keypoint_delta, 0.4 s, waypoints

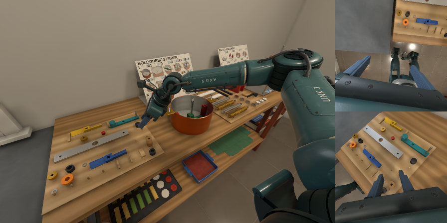R -101 341 402, -58 82 5, 6 -1 100, 42. L -333 167 50, 0 100 0, 91 0 41, 110. Base. Head -24 36. Camera 477, 0 59 81, 100 0 0

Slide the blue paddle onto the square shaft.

R397529468562517453508517445 L500500500 B500500500 E499500
